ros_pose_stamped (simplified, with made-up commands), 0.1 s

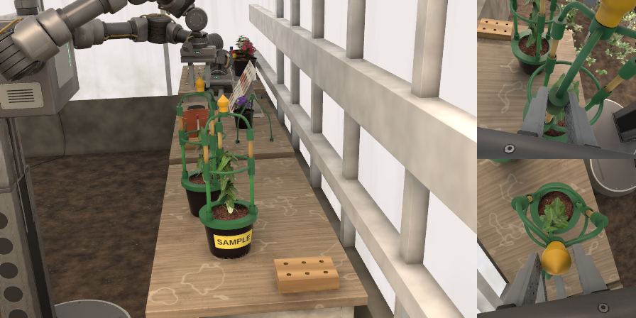R 550 59 465, -1 0 -100, -98 20 1, 39. L 595 119 377, -19 -80 -58, -97 23 0, 21. Base. Camera 525 -1654 805, 8 94 -34, 99 -10 -4
right_pose: {position: {x: 0.5497, y: 0.0588, z: 0.4650}, orientation: {x: 0.632, y: -0.775, z: -0.002, w: 0.002}}
right_gripper: {position: 0.0389}
left_pose: {position: {x: 0.5950, y: 0.1195, z: 0.3768}, orientation: {x: 0.552, y: -0.695, z: 0.286, w: 0.361}}
left_gripper: {position: 0.0209}
base: {forward: 0.0000, left: 0.0000, turn_left: 0.000}

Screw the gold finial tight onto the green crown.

right_pose: {position: {x: 0.5501, y: 0.0582, z: 0.4647}, orientation: {x: 0.804, y: -0.594, z: -0.003, w: 0.001}}
left_pose: {position: {x: 0.5952, y: 0.1191, z: 0.3768}, orientation: {x: 0.552, y: -0.695, z: 0.286, w: 0.361}}
left_gripper: {position: 0.0171}
